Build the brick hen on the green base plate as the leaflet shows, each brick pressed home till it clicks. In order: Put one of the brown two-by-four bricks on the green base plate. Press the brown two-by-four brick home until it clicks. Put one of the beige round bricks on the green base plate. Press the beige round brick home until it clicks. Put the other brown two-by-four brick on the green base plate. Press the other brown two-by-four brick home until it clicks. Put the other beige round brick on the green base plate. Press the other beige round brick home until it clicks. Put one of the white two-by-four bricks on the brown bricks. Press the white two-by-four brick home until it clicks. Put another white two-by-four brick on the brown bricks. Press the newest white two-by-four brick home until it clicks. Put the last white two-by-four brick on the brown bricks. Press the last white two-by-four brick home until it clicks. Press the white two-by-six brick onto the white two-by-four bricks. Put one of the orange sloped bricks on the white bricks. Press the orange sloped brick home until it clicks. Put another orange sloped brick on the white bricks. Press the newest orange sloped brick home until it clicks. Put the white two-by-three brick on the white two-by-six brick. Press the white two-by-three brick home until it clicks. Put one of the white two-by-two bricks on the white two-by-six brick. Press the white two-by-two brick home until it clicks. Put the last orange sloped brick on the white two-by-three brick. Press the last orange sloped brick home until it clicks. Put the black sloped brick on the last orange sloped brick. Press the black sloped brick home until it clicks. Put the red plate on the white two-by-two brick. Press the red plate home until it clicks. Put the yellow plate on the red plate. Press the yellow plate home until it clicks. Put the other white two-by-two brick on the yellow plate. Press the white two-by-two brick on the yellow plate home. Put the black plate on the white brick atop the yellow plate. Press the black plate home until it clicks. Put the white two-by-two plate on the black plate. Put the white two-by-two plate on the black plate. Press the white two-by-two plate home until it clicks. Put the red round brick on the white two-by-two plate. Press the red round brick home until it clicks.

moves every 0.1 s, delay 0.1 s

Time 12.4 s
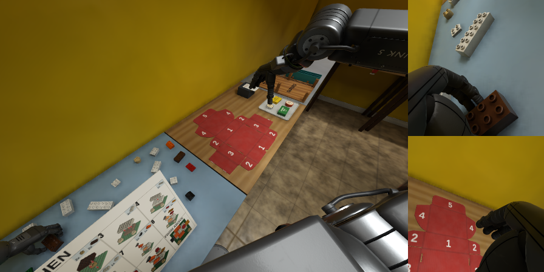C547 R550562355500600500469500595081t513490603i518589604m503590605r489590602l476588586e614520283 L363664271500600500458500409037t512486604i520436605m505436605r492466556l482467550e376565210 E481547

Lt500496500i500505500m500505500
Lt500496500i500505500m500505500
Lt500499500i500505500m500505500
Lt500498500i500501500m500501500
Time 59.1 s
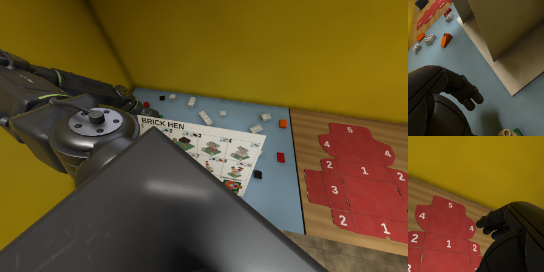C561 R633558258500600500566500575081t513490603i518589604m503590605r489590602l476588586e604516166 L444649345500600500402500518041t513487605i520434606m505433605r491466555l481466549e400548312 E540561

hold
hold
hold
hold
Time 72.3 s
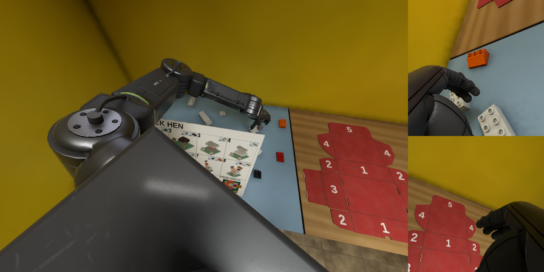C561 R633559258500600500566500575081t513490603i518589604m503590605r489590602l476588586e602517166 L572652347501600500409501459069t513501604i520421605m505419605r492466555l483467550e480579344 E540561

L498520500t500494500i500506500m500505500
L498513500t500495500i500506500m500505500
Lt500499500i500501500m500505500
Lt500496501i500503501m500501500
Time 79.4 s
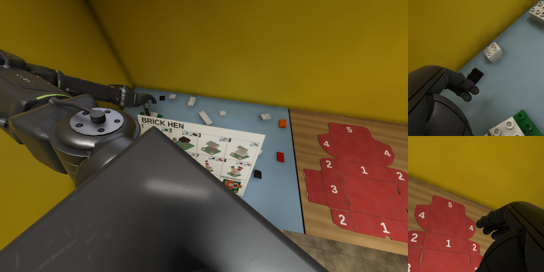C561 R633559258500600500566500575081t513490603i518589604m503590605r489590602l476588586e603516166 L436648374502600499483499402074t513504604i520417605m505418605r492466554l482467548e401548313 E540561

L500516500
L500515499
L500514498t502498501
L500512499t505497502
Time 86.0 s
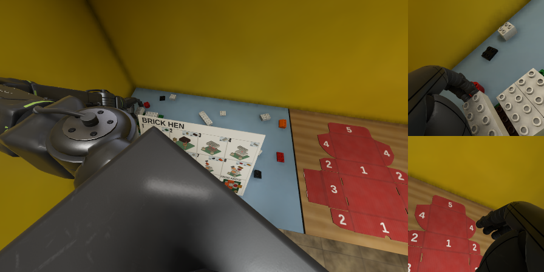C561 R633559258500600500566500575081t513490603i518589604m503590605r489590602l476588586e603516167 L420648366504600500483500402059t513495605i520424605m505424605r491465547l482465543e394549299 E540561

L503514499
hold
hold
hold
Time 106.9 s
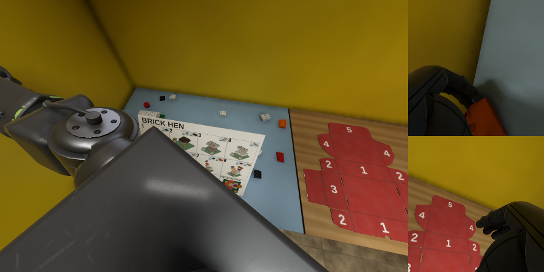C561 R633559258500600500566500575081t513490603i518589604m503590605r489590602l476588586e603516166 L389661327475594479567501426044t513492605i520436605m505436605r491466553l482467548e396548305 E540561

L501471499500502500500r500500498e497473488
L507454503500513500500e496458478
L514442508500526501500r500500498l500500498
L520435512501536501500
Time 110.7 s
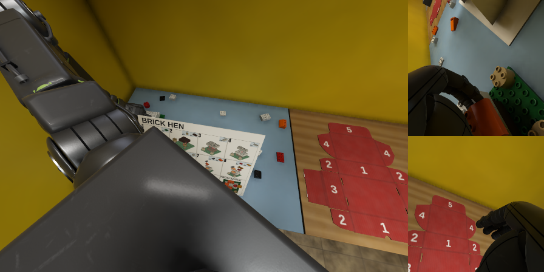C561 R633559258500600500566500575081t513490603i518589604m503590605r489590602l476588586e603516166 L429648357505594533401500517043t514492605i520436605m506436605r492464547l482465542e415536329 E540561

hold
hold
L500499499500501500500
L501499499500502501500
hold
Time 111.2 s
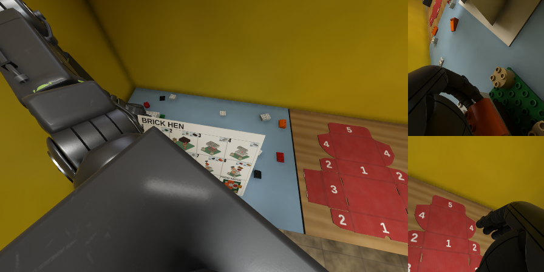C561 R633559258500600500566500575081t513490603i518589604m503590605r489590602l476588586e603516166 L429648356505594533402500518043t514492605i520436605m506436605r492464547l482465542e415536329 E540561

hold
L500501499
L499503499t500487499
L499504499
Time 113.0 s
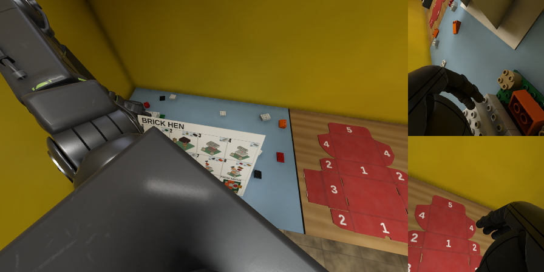C561 R633559258500600500566500575081t513490603i518589604m503590605r489590602l476588586e603516166 L430641357504595531402498519056t514497605i521428606m506429605r492465548l482466543e421529331 E540561

L526501502484500502500l501501505e580510550
L522507501487500501500i499500500r500500503e568516540
L515512499r500500502e542521525
L506516499r500500502e515519511
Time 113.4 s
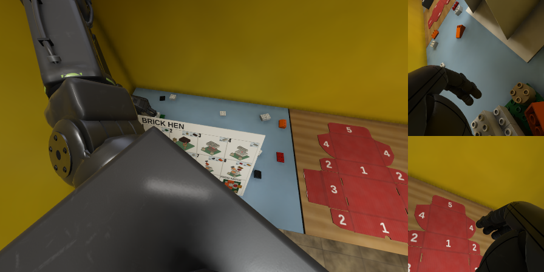C561 R633559258500600500566500575081t513490603i518589604m503590605r489590602l476588586e603516166 L436642357502599516402499519059t513496605i520425606m506425605r492466553l482468549e441532343 E540561

L501518499l500500501e504519506
L499516500
L499512501
hold
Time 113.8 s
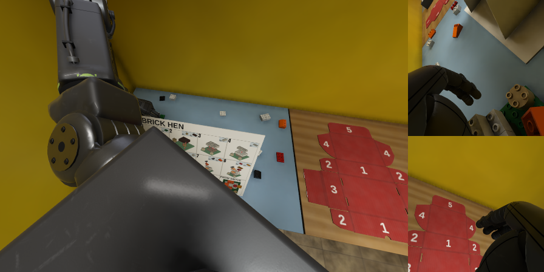C561 R633559258500600500566500575081t513490603i518589604m503590605r489590602l476588586e603517166 L438646357503599514402500519059t513496605i520425606m506425605r492466555l482468550e442536345 E540561

L500499499
L499479496
L497461493
L487462495
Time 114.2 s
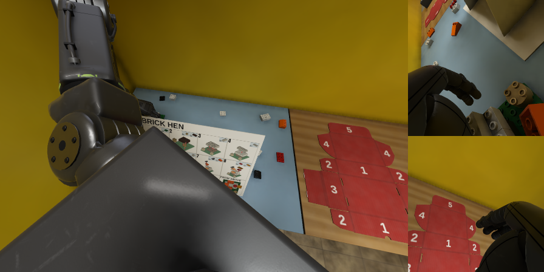C561 R633559258500600500566500575081t513490603i518589604m503590605r489590602l476588586e603516166 L437647357502599514402500519059t513496605i520425606m506425605r492466555l482468550e442536345 E540561

L477475499
L478489501e498502500
hold
hold
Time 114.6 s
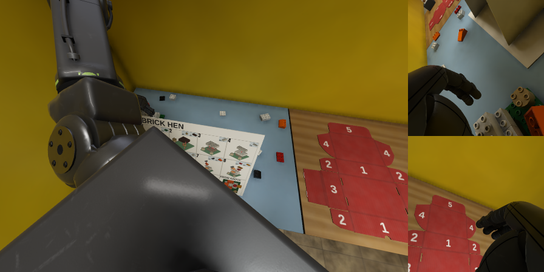C561 R633559258500600500566500575081t513490603i518589604m503590605r489590602l476588586e603516166 L432637357502599514402500519059t513496605i520425606m506425605r492466555l482468550e443530344 E540561

L497500500
hold
hold
hold
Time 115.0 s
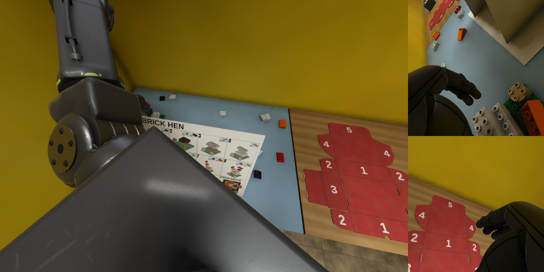C561 R633559258500600500566500575081t513490603i518589604m503590605r489590602l476588586e603516166 L431637357502599514402500519059t513496605i520425606m506425605r492466555l482468550e443531344 E540561

Lt500501500i500498500m499505499
Lt499506500i497493500m498518492
L500499499t500511499i495488499m499534474
Lt500512498i494488498m500531463
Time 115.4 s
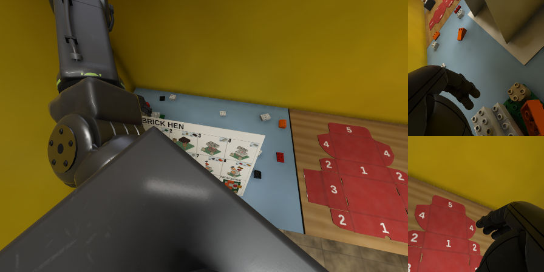C561 R633559258500600500566500575081t513490603i518589604m503590605r489590602l476588586e603516166 L431637357502599514402500519058t512502605i517418606m504446595r492466555l482468550e443531344 E540561

Lm501518467
Lt500505499m501505482
hold
hold
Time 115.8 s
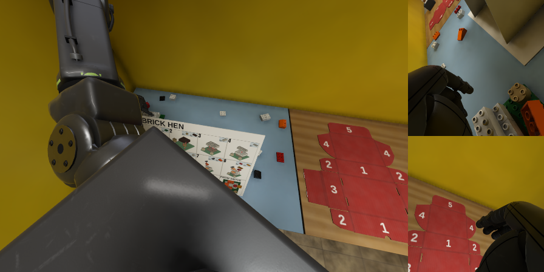C561 R633559258500600500566500575081t513490603i518589604m503590605r489590602l476588586e603516166 L431637357502599514402500519061t513511603i513411604m505463563r492466555l482468550e443531344 E540561

L498502496504507499500t500492502i500503501e490499496
L497505492508513498500t500490502i499508502e482499493
L496508489511518497500t500491501i499511501e479501492
L496509489512520497500e480505493
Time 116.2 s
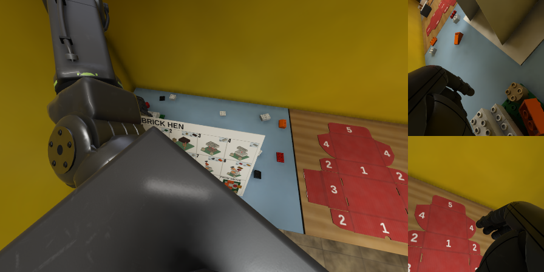C561 R633559258500600500566500575081t513490603i518589604m503590605r489590602l476588586e603516166 L430638356505598518403500526051t513503605i513416605m505463563r492466555l482468550e441531343 E540561

L496511489512520496500t500497500i500504500e478507492
L496513489511520495500t500496500i500504500e475509490
L496515489511520495500t500499500i500502500e473512489
L495517490511520494500t500495500i501506500m500500499e476515490
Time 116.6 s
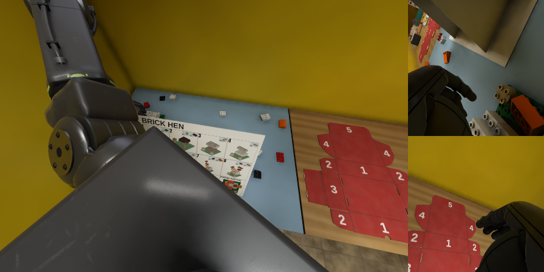C561 R633559258500600500566500575081t513490603i518589604m503590605r489590602l476588586e603516166 L430642353515595529411500546042t513498605i512424605m505463563r492466555l482468550e434533341 E540561

L495516490510519494500t500499500i500501500
L496514492508516495500t500498500i500503500
L497509494505511497500i500498500
hold
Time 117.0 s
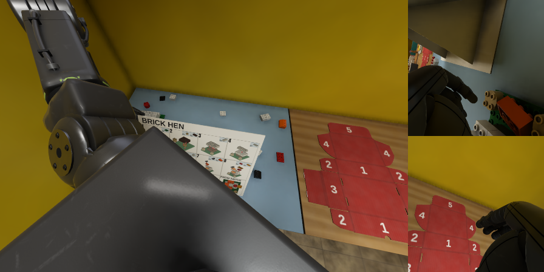C561 R633559258500600500566500575081t513490603i518589604m503590605r489590602l476588586e603516166 L429647351527590534423499564038t513496605i513427605m505463562r492466555l482468550e426539338 E540561

hold
hold
hold
L499510498i500502500
L499520497t500495500i500507500m500500499
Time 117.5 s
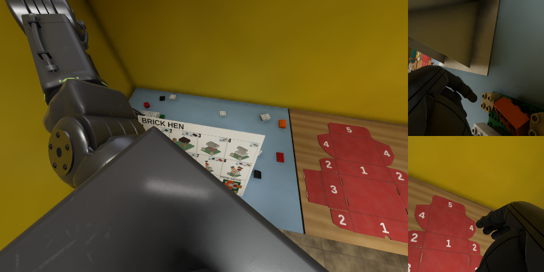C561 R633559258500600500566500575081t513490603i518589604m503590605r489590602l476588586e603516166 L429647351528590534425499566039t513496605i513425605m505463562r492466555l482468550e426540338 E540561

L499526497t500500499i500501500m500500501
L499525498t500494500i500505500m500501500e480523488
L499520499t500501500i500497500m500500501e481518487
L500515499i500498500
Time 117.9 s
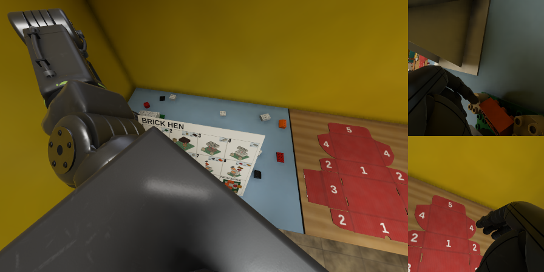C561 R633559258500600500566500575081t513490603i518589604m503590605r489590602l476588586e603516166 L428655350529590534425499566033t513492604i513430605m505464562r492466555l482468550e420547334 E540561

L500509500
hold
Lt500501500
hold
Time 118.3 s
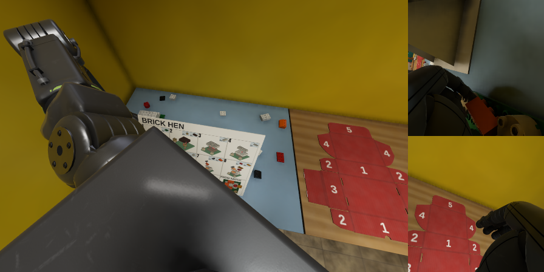C561 R633559258500600500566500575081t513490603i518589604m503590605r489590602l476588586e603516166 L428658350528590534425499566036t513494605i513427605m505463563r492466555l482468550e418549333 E540561

hold
Lt500496500i500505500
hold
Lt500496500
Lt500496500i500505500
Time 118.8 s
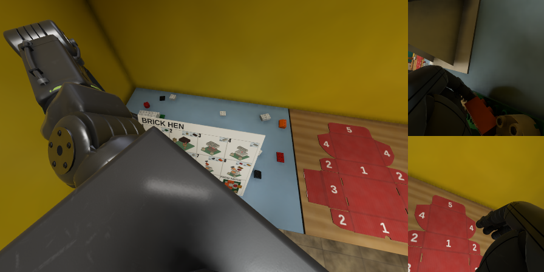C561 R633559258500600500566500575081t513490603i518589604m503590605r489590602l476588586e603516166 L428658350528590534425499566032t513492605i513431605m505463563r492466555l482468550e417549333 E540561

Lt500499500i500502500
Lt500495500i500506500m500500498r500500499l500499499
Lt500493499i501507499m500500497r500500497l500500498
Lt500492499i501508499
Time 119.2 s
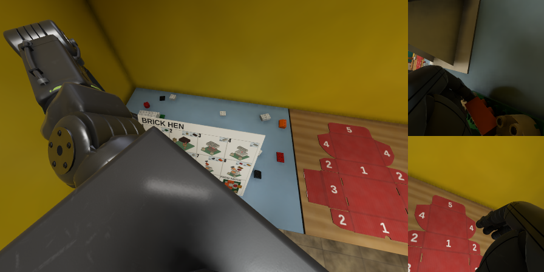C561 R633559258500600500566500575081t513490603i518589604m503590605r489590602l476588586e603516166 L428658350528590534425499566031t513491605i513432606m505463562r492466554l482467549e417549333 E540561

Lt500491499i501508499m500500497l501500498
Lr500500498l501499498
Lm500500497r500500498
Lr500500498l500500498
hold
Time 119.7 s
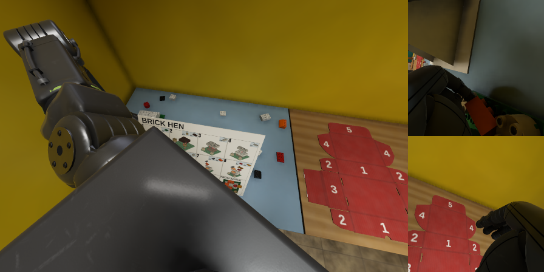C561 R633559258500600500566500575081t513490603i518589604m503590605r489590602l476588586e603516166 L428658350528590534425499566030t513490604i513433605m505463557r492466551l483467546e418549333 E540561

Lm500500498r499499498l500500498
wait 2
L500495498
L500491498
L500484498m500499499r500499499l500499500
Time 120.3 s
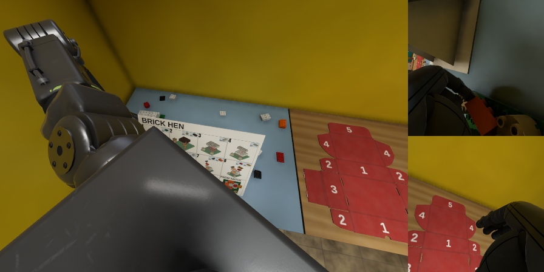C561 R633559258500600500566500575081t513490603i518589604m503590605r489590602l476588586e603516166 L428657350528590534425499566030t513490604i513433605m505463555r491465549l482467544e418548333 E540561

L500478498
L500469495
L499463492
L498469492
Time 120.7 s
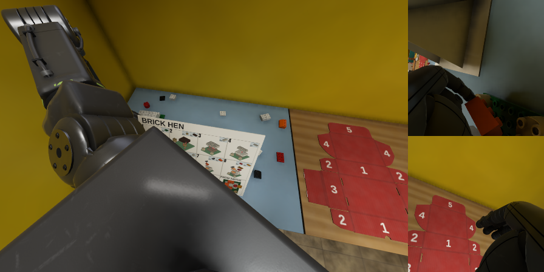C561 R633559258500600500566500575081t513490603i518589604m503590605r489590602l476588586e603516166 L428649349528590534425499566030t512490604i513433605m505462554r491464548l482466544e424540336 E540561

hold
hold
hold
hold
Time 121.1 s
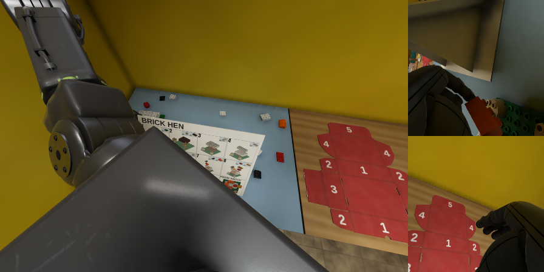C561 R633559258500600500566500575081t513490603i518589604m503590605r489590602l476588586e603516166 L428644348528590534425499566030t512490604i513433605m505462554r491464548l482466544e426536337 E540561

hold
L500499499t502492499i500508499
hold
L501499499
L501500499
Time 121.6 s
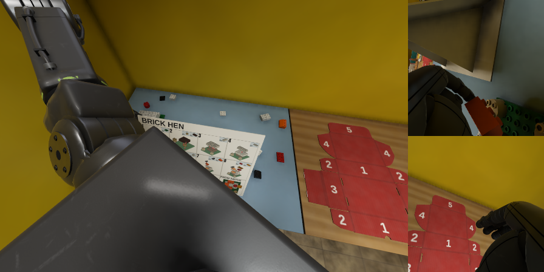C561 R633559258500600500566500575081t513490603i518589604m503590605r489590602l476588586e603516166 L428644348528590534425499566030t513490604i513433605m505462554r491464548l482466544e426536337 E540561

L501500499
hold
Lt499492500
hold
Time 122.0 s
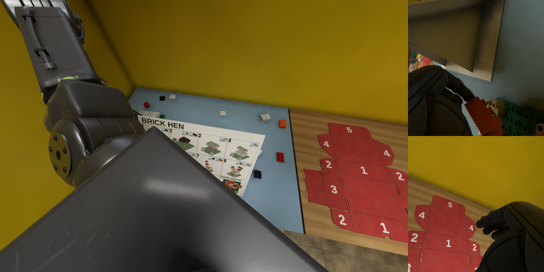C561 R633559258500600500566500575081t513490603i518589604m503590605r489590602l476588586e603516166 L428645348528590534425499566030t514490604i512433605m505462554r491464548l482466544e426536337 E540561

hold
L504491507503490497500
L508483516506480495500
L511476523509472494500
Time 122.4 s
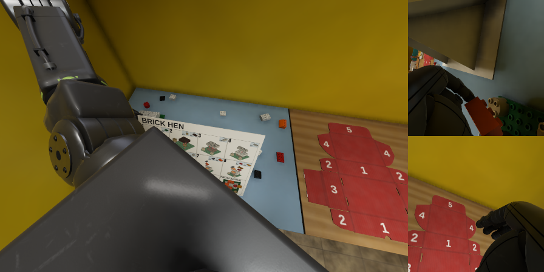C561 R633559258500600500566500575081t513490603i518589604m503590605r489590602l476588586e603516166 L429643350527588538420499559030t513491605i512433605m505462554r491464548l482466544e426535337 E540561

L512473526510468494500
L513472527511467495500
L513472528511466496500
L513472528511466497500
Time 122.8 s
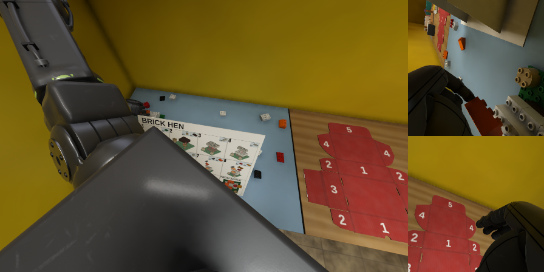C561 R633559258500600500566500575081t513490603i518589604m503590605r489590602l476588586e603516166 L433634359515582555404499528030t513490605i512433605m505462554r491464548l482466544e426527335 E540561

L513472528511466498500
L513472528511466499500
L514472528512467500500
L514472529512467501500e504478490
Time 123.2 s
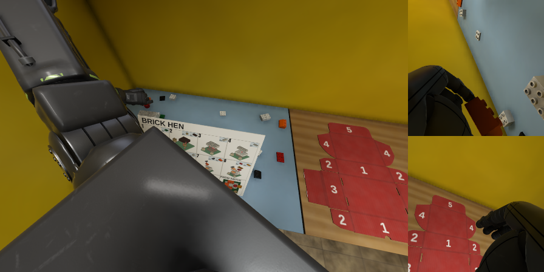C561 R633559258500600500566500575081t513490603i518589604m503590605r489590602l476588586e603516166 L437625369494574567400500491030t513490605i512433605m505462554r491464548l482466544e427519331 E540561

L514472529511467501500e507481493
L514472529510466502500e512483497
L514472529509466503500e516485501
L515473528507465504500e522486505
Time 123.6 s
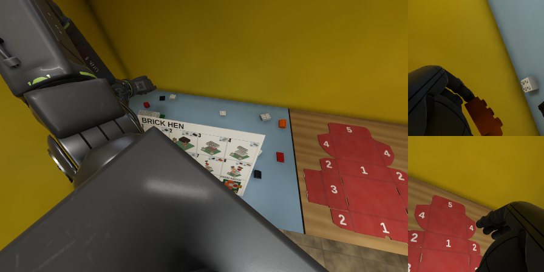C561 R633559258500600500566500575081t513490603i518589604m503590605r489590602l476588586e603516166 L441616379468566568410501456030t513490605i512433605m505462554r491464548l482466544e430513330 E540561

L516474526504465503500e529485507
L517476520499466498500e527484504
L518479513494469493500e516484497
L517485503488474485500e497486487
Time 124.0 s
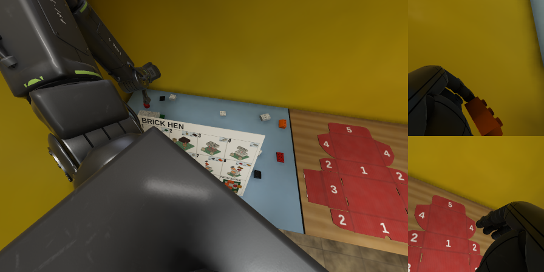C561 R633559258500600500566500575081t513490603i518589604m503590605r489590602l476588586e603516166 L445609386445565552432501427030t513490605i512433605m505462554r491464548l482466544e437508330 E540561

L515490495485480479500e485488482
L513496488483486474500
L511500484482491471500
L509504481482495470500
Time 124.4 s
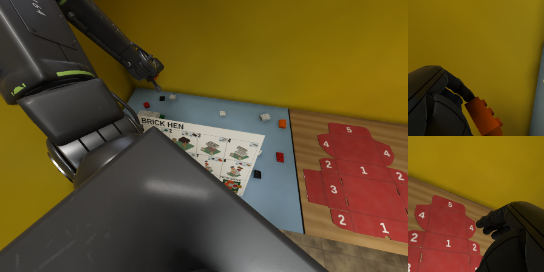C561 R633559258500600500566500575081t513490603i518589604m503590605r489590602l476588586e603517166 L451608383455585529447502415030t513490605i512433605m505462554r491464548l482466544e432505325 E540561

L508505479482497469500
L508507478482497469500
L508507478483497469500
L508508477483497469500
